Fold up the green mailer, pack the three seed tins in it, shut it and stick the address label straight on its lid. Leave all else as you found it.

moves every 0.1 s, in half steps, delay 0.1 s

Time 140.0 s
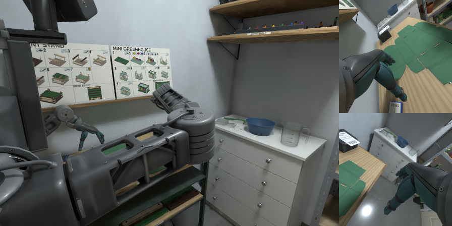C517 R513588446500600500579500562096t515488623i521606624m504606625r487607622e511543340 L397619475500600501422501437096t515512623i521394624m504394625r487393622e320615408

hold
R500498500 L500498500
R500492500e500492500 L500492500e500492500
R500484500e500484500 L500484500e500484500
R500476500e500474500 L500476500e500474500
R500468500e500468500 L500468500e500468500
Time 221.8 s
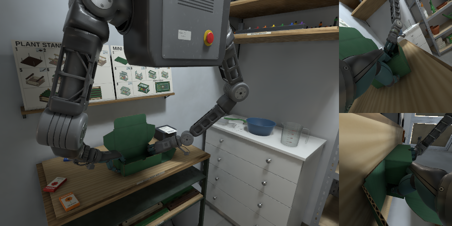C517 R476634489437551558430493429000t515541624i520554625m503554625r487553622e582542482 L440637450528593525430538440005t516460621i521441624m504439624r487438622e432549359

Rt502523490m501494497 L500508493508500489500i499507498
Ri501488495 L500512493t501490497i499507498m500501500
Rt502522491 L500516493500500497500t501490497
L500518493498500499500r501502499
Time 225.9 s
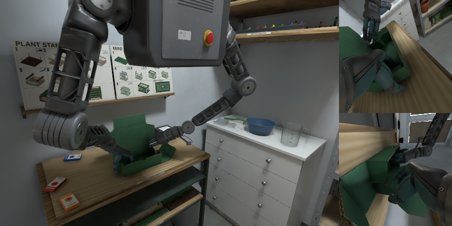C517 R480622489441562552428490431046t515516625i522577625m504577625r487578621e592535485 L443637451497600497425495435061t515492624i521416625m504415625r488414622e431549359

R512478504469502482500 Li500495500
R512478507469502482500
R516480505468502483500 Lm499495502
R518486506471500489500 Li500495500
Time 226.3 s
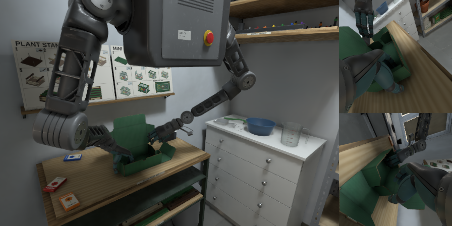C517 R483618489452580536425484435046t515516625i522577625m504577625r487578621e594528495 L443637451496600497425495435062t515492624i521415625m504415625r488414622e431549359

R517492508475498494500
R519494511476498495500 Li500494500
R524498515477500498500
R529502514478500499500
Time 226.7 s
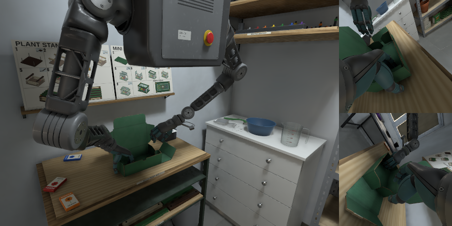C517 R487616490456588520424476439046t515516625i522577625m504577625r487578621e589518513 L443637451496600497424495435061t515492624i521415625m504415625r488414622e431549359

R529502514477498501500 Lm499495502
R532504517473496503500
R539504519468496503500
R545506521463496503500
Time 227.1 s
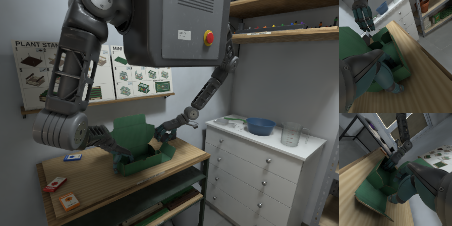C517 R493617493454589503426464443046t515516625i522577625m504577625r487578621e581510525 L443637451496600497424495435062t515492624i521415625m504415625r488414622e431549359

R546508522463496503500 Lm499494502
R543512519462496504500 Li500493500
R540520520464498505500
R526534512471498509500e475546484
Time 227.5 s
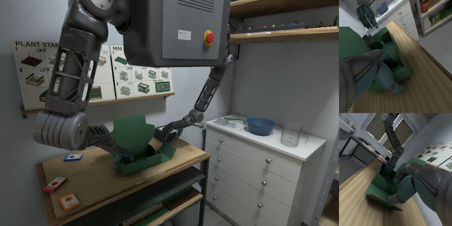C517 R502619497452585478429448454046t515516625i522577625m504577625r487578621e574508529 L443637451496600497424495435062t515492624i521415625m504415625r488414622e431549359

R509548502483498510500e471564471
R499542494491500508500e473552475
R498520499 Li501494500
hold
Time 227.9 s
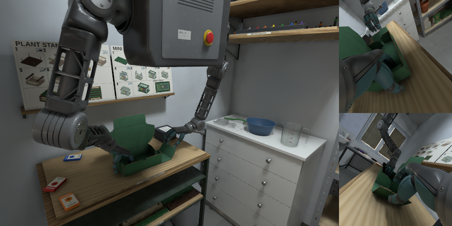C517 R504626497447578468433438460046t515516625i522577625m504577625r487578621e568518525 L443637451496600497424495435062t515492624i521414625m504414625r488414622e431549359

hold
hold
Li500495500
hold
R503500502
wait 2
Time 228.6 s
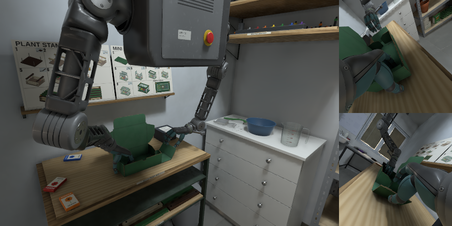C517 R504626497447579468432438460046t515516625i522577625m504577625r487578621e568519525 L443637451496600497425495435062t515492624i521414626m504415625r488414622e431549359

R500504500
R484520491
R469534482 Li500495500
R461532481
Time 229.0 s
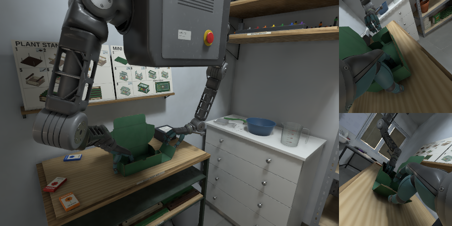C517 R503628497447579468432438460046t515516625i522577625m504577625r487578621e567520524 L443637451496600497425495435062t515492624i521415626m504415625r488414622e431549359

R468524486
R476512489
R481504489 Li500496499
R486494489
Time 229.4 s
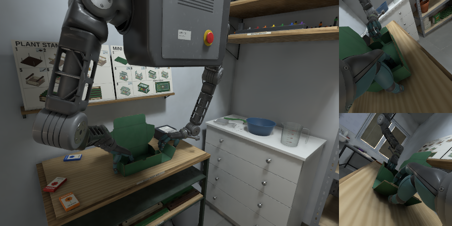C517 R496633493447579468432438460047t515515625i522577625m504577625r487578621e561526521 L443637451496600497425495435062t515492624i521414626m504415625r488414622e431549359

R487484488t500503500 Lm499493502
R487476490
R486468489t501507499 Li500498501
R482460487t501508499 Li500499501m498491503
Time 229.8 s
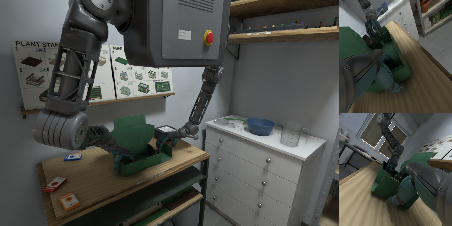C517 R493631491448579469432439459051t514511625i522577625m504577625r487578621e562524523 L444637452496600497425495435062t515492624i521412625m504416625r488414622e431549359

R478456483t501510499 Li500500501
R471456479
R465458474t502510499e499480514 Li501500500m499490502
R458464469t502509500 Li501501500
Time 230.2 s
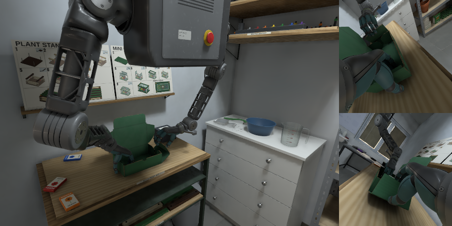C517 R490623489448579469432439459049t514514624i522577625m504577625r487578621e565519526 L444637452496600497425496435062t515492624i521413626m504417625r488414622e431549359

R455474467t501508500 Lm499489502
R457484468 Lm498489502
R469490475 Li500502500
R511490498r500498500 Li500503500m498488502
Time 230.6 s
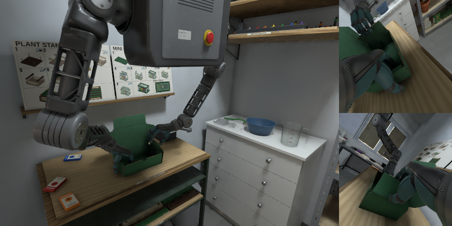C517 R481617482448579469432439459044t515518624i522577625m504577625r487579621e564518527 L444637452496600497425496434063t515492624i521412625m504416625r488414622e431549359

R557486524t501505499
R583486546 Li500504500
R584486558
R583494559t499496501 Li500504500m498488502
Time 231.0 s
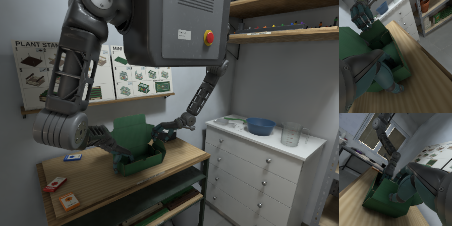C517 R489614486447579469432439460040t516522624i522577625m504577625r487577622e570514528 L444637451496600497425495434062t515492624i521413625m504415625r488414622e431549359

R579506558t499495501r500501500e519478504 Li500504500
R570522550t499495501
R555536540 L501516496
R532546521 Lm498487502
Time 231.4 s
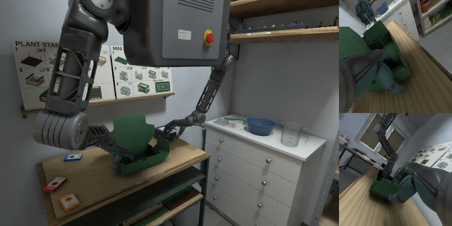C517 R505615498447579469432438460045t515518625i522577625m504577625r487578621e575509528 L444637451496600497425495434062t515492624i521414625m504416625r488414622e431549359

R505548504 Li500503500
R481538481
R466524465 Lm499487502
R451508456500500500500
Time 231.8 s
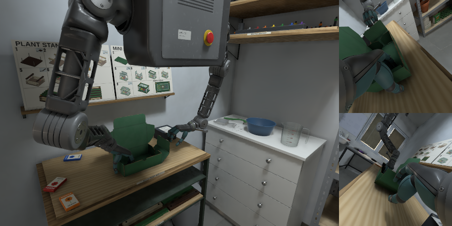C517 R508624499447578468433438460046t515517625i522577625m504577625r487578621e570516526 L444637451496600497425495434061t515492624i521415625m504415625r488414622e431549359

R440496453498500503500 Lm499486502
R436492452
R434494451498500503500e470516497 Li500501501
R437500454500500500500i499500500
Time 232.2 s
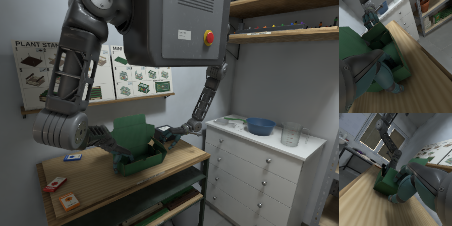C517 R496625489446577467434437460045t515517625i522577625m504577625r487578621e567520524 L443637451496600497425495434061t515492624i521416625m504415625r488414622e431549359

R443506460502500497500
R453510465505500494500
R461512471507500490500t500506500i500495500m500496501r500495500
R474516485508500486500m500500501 Li500499500
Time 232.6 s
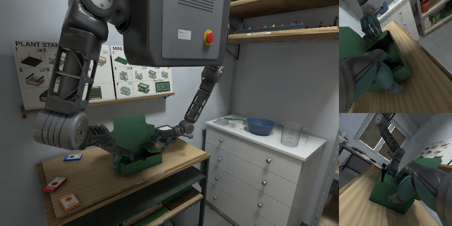C517 R483625480447579468433438460046t515517625i521577625m504577625r487578621e561524523 L444637451496600497425495434062t515492624i521416626m504412625r488414622e431549359

R485520496509500484500t500501500i500495500r500495500 Lm499491502
R487524498508500486500i500499500m500499500r500494500 Lm499492502
R492522497506500489500t501509498i500497499m500496499 Li500496499m499495502
R498520499504500491500r500499500 Lm499497502
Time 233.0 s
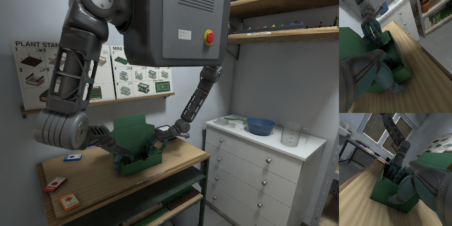C517 R480629479456586474426449456046t514514625i521573625m504576626r487572622e559524524 L444637452496600498425496434064t515492624i521417626m504408625r488414622e431549359

R501518498506500492500t501510499r500499500 Lm499499502
R501518498i500499500 Lm499499502
R506520499r500499500 Lm499500502
R507516500496500502500 Lm499501502
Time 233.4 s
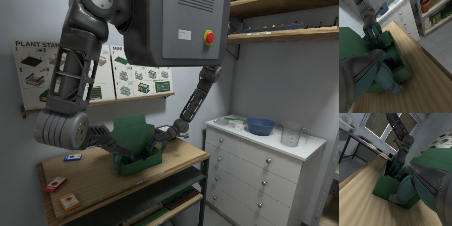C517 R481632480461589477423455454037t514520624i521571625m504572625r487571622e558524524 L444637452497600498425496434065t515492624i521414625m504409625r488414622e431549359

R509510502 Li500501500m499502502
R509508502498500503500t501506500i500496500m500497500 Lm499503502
R509508502496500505500t501507499 Lm499504502
R509510502498500503500t501507499i500494500m500496500 Lm499505502
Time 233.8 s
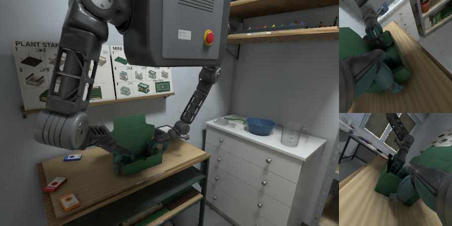C517 R482634481460588476424453455033t514523624i521570625m504572625r487572622e558526523 L444637452497600498425496434065t515492624i521415625m504409625r488414622e431549359

R506510499t501508499i500493499m500495499r500497499 Lm499506502
R504510501t501507499i500492498m501494499r501496499 Lm499506502
R504510501t501508499i500492498m501494499 Lm499507502
R504512498501500498500t501508498i500491498m500494498 Lm499507502
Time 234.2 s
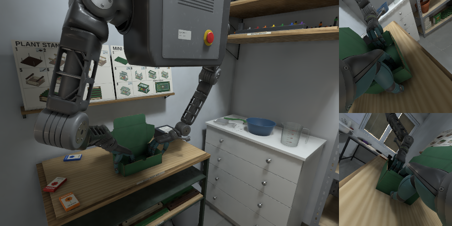C517 R483635481458587475425451455024t515529623i521567625m504569625r487571621e557527522 L444637452497600498425496435064t515492624i521415625m504411626r488414622e432549359

R504512498502500497500t501509498i499490498m500494498r500496499 Lm499508501
R502512497t501509498m500493498
Rt501509498i499490497r500496499 Lm499508501
Rt501510498i500490497m500494499
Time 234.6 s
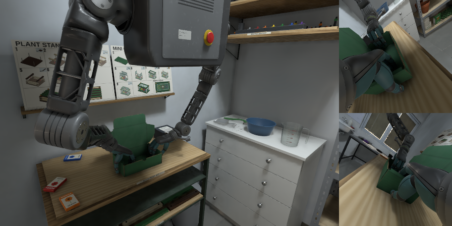C517 R483636481459588476425453454018t515532622i521564625m504567624r488569621e557527522 L445637452497600498424496435063t515492624i521415625m504412626r488414622e432549359

Lm500508501
Rt501511497i500490497m500494498r500496500
Rt501512497i500490497 Lm500509501
Rt501513496i499489497m501494498r500496499
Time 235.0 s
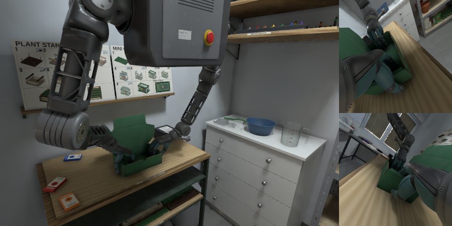C517 R483636482459588476425453454015t515534622i521563624m504565625r488568621e557527522 L445637453497600498424496435063t515492624i521415625m504413625r488414622e432549359

Rt501514496r500495499
Rt501514495i499489496m500494498 Lm500509500
hold
Rt502516495i500488496m500494498r501495499 Lm500510500
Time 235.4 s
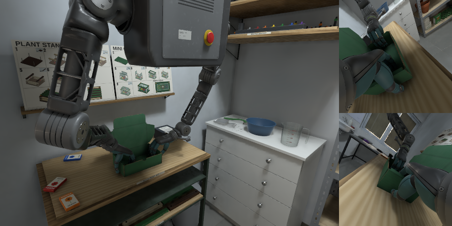C517 R483637482460588476424453454013t515535622i520561624m504564624r487566621e557527522 L445637453497600498424496435063t515492624i521415625m504413625r488414622e432549359

Lm500509501
Rt502517494i500488496m501494498r501494499
Rt502518493i500487495
Rt502519492m500494497 Li499500501m500504501
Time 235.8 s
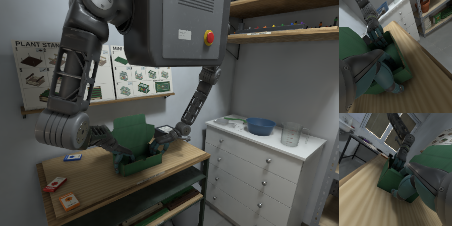C517 R483637482460588476424453454011t515535622i521560624m504563624r488566621e557527522 L445637452497600498425496434060t515492624i521415625m504418625r488414622e432549360

Rt502520492i499487495r500494498
Lm500502502
Rt502521491i499486494m500494497r500493498 Lm500501501
R499506494 Lm500500501
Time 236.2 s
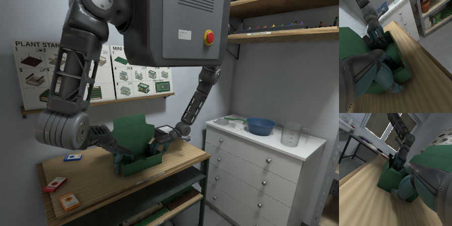C517 R484637482460589476424454454010t515536622i521559624m504562623r487565621e557527522 L444637452497600498425496434060t515492624i521414626m504419625r488414622e432549359

R502510497498500499500t501516494i500489496m501495498r501494498 Li499501500
R506514499501500496500t501513496i500491497m501496499 Lm500499501
R506518499502500494500t500510497i500492497m500497499r501495499 Lm500499501
R507522500503500492500t500508498i499493498r500496499 Li499503500m500498501
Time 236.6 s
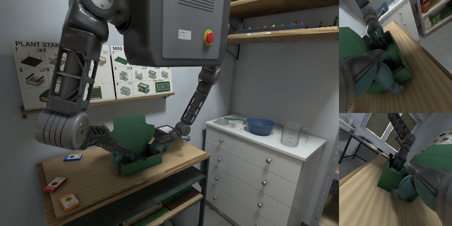C517 R484637482461589477424455454008t515537621i521559623m504562623r488564621e557526522 L444637452497600497425496434061t515492624i521413626m504418625r488414622e432549359

R507524500t502510497i499494498m500499500r500499500
R507526500504502495500t502508498i499495499r500499500 Lm500497501
R507528500504502495500t502507498
R506530499t502505499 Li500504500m501496501
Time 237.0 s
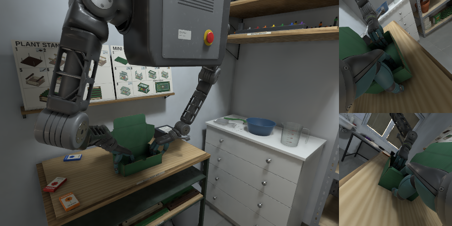C517 R484638482465591479422459453006t515540620i521560623m504562624r488564621e557526522 L444637452497600497425496434061t515492624i521413625m504417625r488414622e431549359

R506532499501500496500
R506532499i500494498 Li499505500m501495501
R507530500500500500500
Rt501504499 Li499506500m500495502
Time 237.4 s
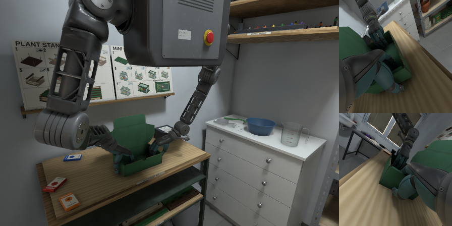C517 R484639482467592480421461453006t515540620i520561624m504562624r488564621e556526522 L444637452497600497425496434062t515492624i522413625m504417625r488414622e431549359

Lm500494502
Li499507500
R507522500t501503500i500496500m500499500r500498500 Lm500493502
R504506498t500501500i500499500m500499500r500499500
R502490497498500503500t500499500i500501500m500501500r500501500e501492508 Lm500493502
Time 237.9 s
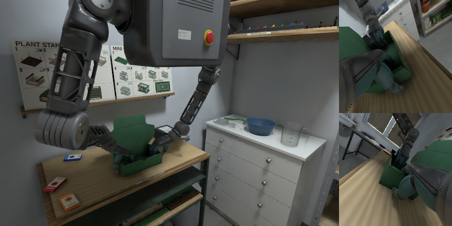C517 R484639482467592480421461452007t515540620i521562624m504562624r488565622e557526522 L444637452497600497425496434061t515492624i521414625m504416625r488414622e432549359

R501484496t500497500i500503500m500504500r500504500 Li499506500m500493502
R500482497t500495500i500506500m500507500r500506500
R500482497t500486503i500510501m500511501r500510500 Lm499493502
R498478499t501482503i500509501m500509501 Li500503501m499493502
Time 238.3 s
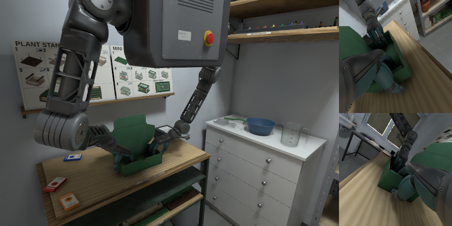C517 R484636482465591479422460453017t515534620i521566624m504567624r488569622e558525524 L444637452496600497425495434061t515492624i520417625m504415625r488414622e431549359

R498458499501500498500t500486503i500507501
R502436501502502497500 Li501502501
R512428504507510498500m500501500 Li501501500
R521434505510518500500
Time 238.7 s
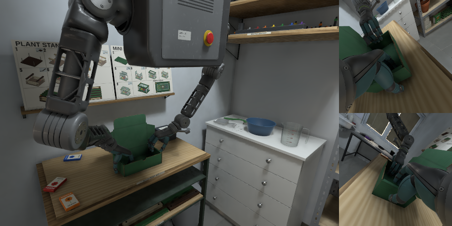C517 R484625482466592481420461453041t515518624i521574625m504574625r488576622e563519527 L444637452496600497425495434061t515492624i520417626m504415625r488414622e431549359

R531456505513524502500e601486461 Li501500500
R533476512515528504500e596500444
R536488512515528504500e586506437 Li502499500
R535490513515528504500e574504438
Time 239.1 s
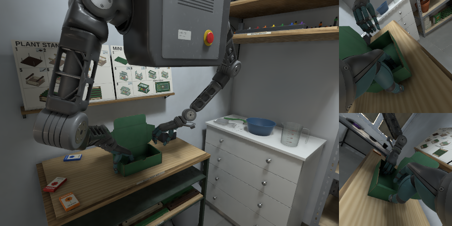C517 R490617484463593497413464465041t515518624i521574625m504575625r488576622e583515520 L444637452496600497425495434061t515492624i520417626m504414625r488414622e431549359

R534488515514530505500e564500440 Li502499500
R537488517511532506500e555496446 Li501499500
R533490519502532501500e538490466 Li500498500
R521490523488528499500
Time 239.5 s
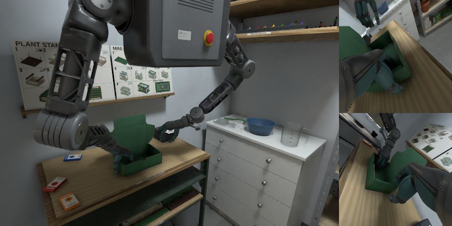C517 R497614488462592512408464482041t515518624i521574625m504575625r488576622e597515508 L444637452496600497425495434061t515492624i522416625m504414625r488414622e431549359

R506490522476522499500 Li500498500
R500494517468516499500
R495496516467514498500 Li500497500
R495498516464512498500 Lm499495502
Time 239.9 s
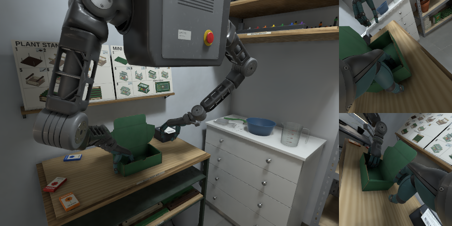C517 R498613492464593501407464503041t515518624i521574625m504575625r488576622e599512508 L444637452496600497425495434062t515492624i522416625m504414625r488414622e431549359

R496498515464510498500
R495496516464510498500
R494496515464510498500 Li499497500
R494498515464510498500 Lm499496502
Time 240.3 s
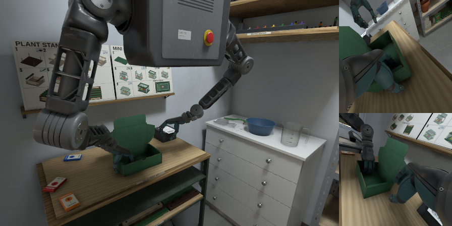C517 R497612494464591479407468520041t515518624i521574625m504575625r488576622e596510513 L444637452496600497425495434062t515492624i521416625m504414625r488414622e431549359

R494498515464512498500 Li499496500
R495498516464512498500
R495498516464510498500
R495496516462510497500
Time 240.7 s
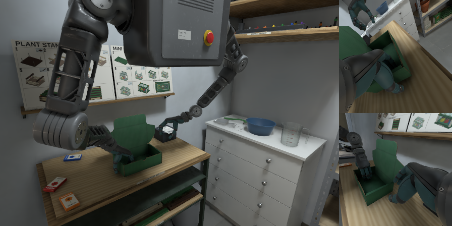C517 R496611497463584460409476534041t515518624i521574625m504575625r488576622e591508519 L444637452496600497425495434062t515492624i521415625m504414625r488414622e431549359

R494498515462512497500 Lm500496502
R495498514464512498500
R494500515464510498500
R492502524464510498500 Li500497500
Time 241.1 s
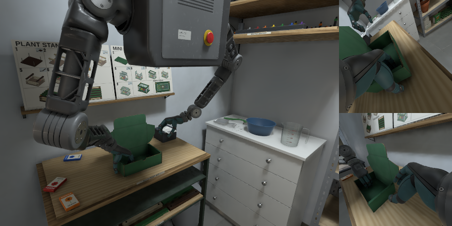C517 R494610499460571442412488546041t515518624i521574625m504575625r488576622e585507524 L444637452496600497425495434062t515492624i521414625m504414625r488414622e431549359

R485506541468510499500
R476514567477508498500
R462518579486504499500 Lm500497502
R445516574
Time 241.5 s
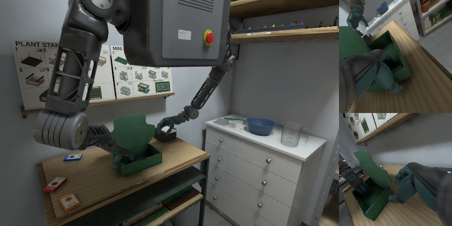C517 R490612510457558431415499552041t515518624i521574625m504575625r488576622e576508528 L444637452496600497425495434062t515492624i521414625m504414625r488414622e431549359

R433512547498502499500
R426508515 Li501498499
R431504486
R444502468e470514500
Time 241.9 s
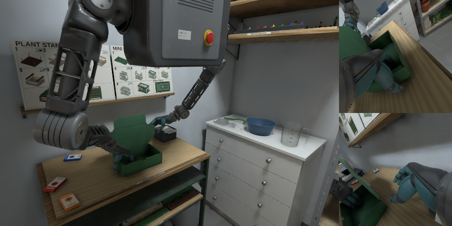C517 R475614518457557430415500553041t515518624i521574625m504575625r488576622e564512531 L444637452496600498425495434063t515492624i521413625m504414625r488414622e431549359

R465502469 Li500501500
R486500482 Li499502501
hold
hold
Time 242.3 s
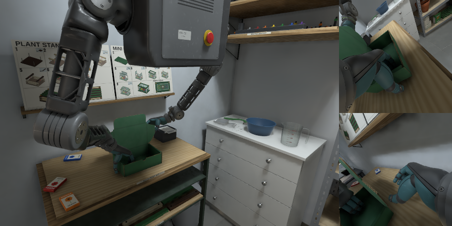C517 R469614513457557431415500553041t515518624i521574625m504575625r488576622e560514531 L444637452496600498425495434062t515492624i521414625m504415625r488414622e431549359

Li500501500
Lm499496502
hold
R500502497
Li500502500
Lm499495502
hold
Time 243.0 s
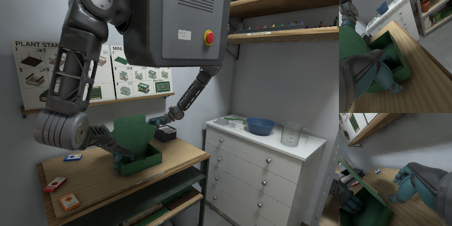C517 R469614513457558431415500553041t515518624i521574625m504575625r488576622e560514530 L444637452496600498425495434062t515492624i521414625m504415625r488414622e431549359

hold
R511500486
R520500473
R525500463
R520498463 Lm500495503
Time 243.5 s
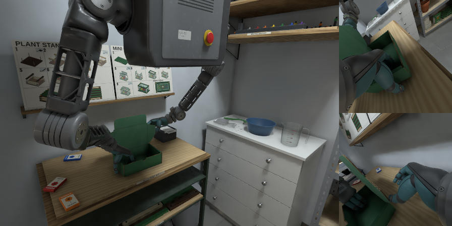C517 R471614509457558431415500553041t514519624i521574625m504575625r488576622e562514530 L444637452496600498425495434062t515492624i521415625m504415625r488414622e431549359

R513500455
R506500452t502498501 Li500501501m500494503
R492500447t503496501
R479500445t504502501i500497500m500496500r500495500 Li500499500m499493502
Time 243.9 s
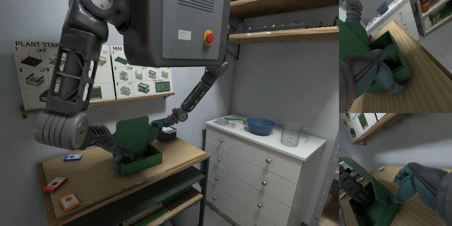C517 R474614501457558431415500553038t512521624i521574625m504575625r488576622e567515528 L444637452496600498425496434061t515492624i521416626m504416625r488414622e431549359

R471500451t503503500
R472500464t503504500i500496500m500496500r500495500
R471500479t502504500i500497500m500496500r500495500 Lm499493502
R471500486t502498500i500497500m500496500r500495500
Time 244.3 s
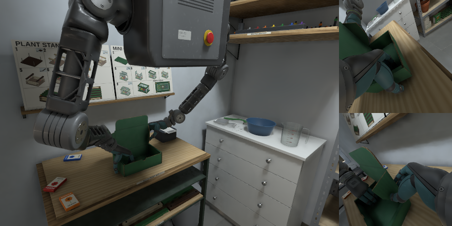C517 R468614493457558431415500553032t513524624i521571625m504571625r488571622e567519525 L444637452496600498425495434062t515492624i521415625m504415625r488414622e431549359

R474500491i500497500m500496500r500495500
R478500496t502498500i500497500m500496500r500495500
R481500499t502500500i500497500m500496500r500495500
R484500501t502500500i500497500m500496500r500495500
